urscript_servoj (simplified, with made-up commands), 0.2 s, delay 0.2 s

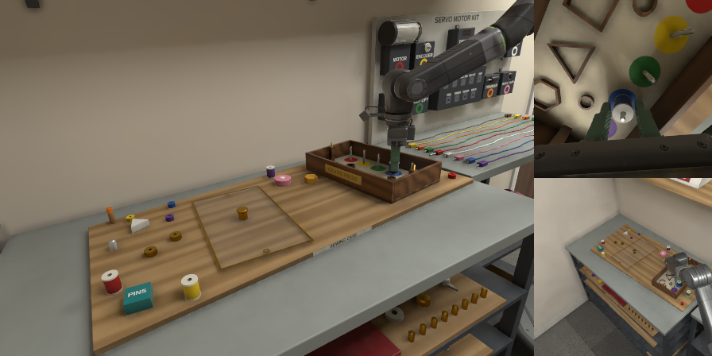R joints -19 62 53 0 65 19, 709 155 49, 0 -1 -100, 0 -100 1, 33. Torso joints 488. Base. Camera 753 1058 381, 34 -86 -38, -94 -33 -9
servoj([-0.3340, 1.0872, 0.9241, -0.0062, 1.1300, 0.3366])
rq_move(180)
set_torso([0.488])
set_base([0.000, 0.000, 0.0000])

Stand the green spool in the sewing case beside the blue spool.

servoj([-0.3334, 1.0252, 0.9171, -0.0066, 1.1996, 0.3356])
rq_move(173)
